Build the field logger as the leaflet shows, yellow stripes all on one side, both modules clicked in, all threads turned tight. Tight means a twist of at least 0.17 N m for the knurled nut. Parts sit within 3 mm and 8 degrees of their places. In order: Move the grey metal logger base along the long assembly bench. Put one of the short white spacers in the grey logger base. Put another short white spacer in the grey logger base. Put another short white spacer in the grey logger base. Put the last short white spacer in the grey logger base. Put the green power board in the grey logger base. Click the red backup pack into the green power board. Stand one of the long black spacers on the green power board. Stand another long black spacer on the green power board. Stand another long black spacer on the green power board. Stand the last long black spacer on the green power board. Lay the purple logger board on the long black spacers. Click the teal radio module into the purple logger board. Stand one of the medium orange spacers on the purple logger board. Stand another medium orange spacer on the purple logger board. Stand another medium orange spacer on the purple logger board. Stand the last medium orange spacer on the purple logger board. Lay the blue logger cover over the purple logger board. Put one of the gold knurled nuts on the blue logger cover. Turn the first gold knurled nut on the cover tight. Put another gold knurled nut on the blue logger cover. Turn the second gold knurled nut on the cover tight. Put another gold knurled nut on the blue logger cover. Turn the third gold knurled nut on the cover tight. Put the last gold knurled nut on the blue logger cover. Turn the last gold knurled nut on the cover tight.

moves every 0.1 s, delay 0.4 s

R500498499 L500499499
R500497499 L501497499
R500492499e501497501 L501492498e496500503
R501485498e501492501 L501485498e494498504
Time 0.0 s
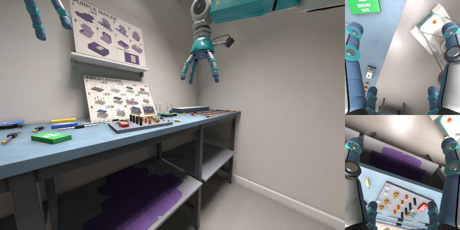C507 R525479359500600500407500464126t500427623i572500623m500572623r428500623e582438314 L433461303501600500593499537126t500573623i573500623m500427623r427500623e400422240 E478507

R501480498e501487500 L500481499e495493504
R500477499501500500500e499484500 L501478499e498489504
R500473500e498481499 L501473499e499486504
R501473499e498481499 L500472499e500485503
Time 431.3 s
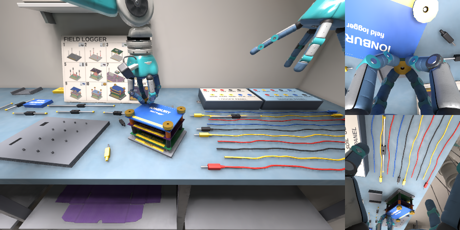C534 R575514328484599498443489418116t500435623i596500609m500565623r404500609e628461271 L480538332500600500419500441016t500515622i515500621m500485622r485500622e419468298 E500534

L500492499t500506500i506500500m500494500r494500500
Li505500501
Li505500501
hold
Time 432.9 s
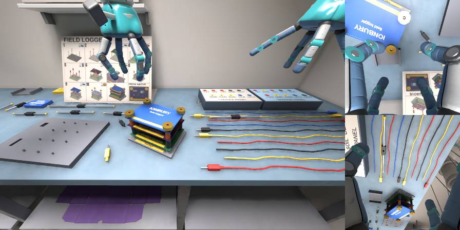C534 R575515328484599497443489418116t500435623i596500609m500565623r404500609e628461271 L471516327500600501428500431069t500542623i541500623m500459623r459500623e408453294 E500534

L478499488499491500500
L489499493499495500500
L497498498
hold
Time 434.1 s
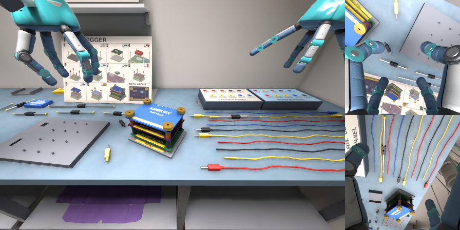C534 R575515328484599497443489418116t500435623i596500609m500565623r404500609e628461271 L447515315500600500457500410070t500542623i541500623m500459623r459500623e384450282 E500534

hold
hold
hold
hold
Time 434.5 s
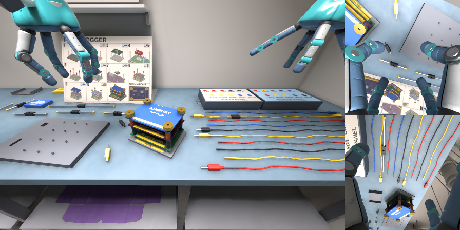C534 R575515328484599497443489418116t500435623i596500609m500565623r404500609e628461271 L447515315500600500457500410070t500542623i541500623m500459623r459500623e384450282 E500534

done
